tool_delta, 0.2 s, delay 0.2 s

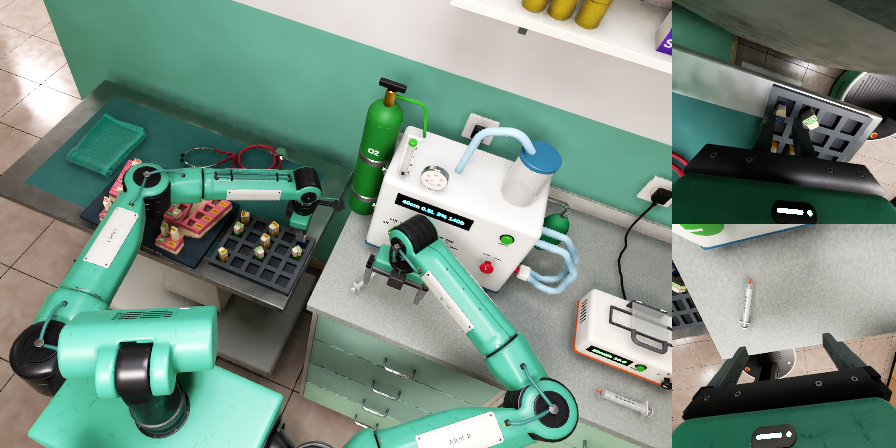R 236 992 542, 0 100 0, 93 0 -37, 110. L 29 1177 807, 0 100 0, -23 -1 -97, 25. Camera 1248, 9 81 58, 99 -11 0

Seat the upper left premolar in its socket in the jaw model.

R500500500500500500500 L500499498500500500505
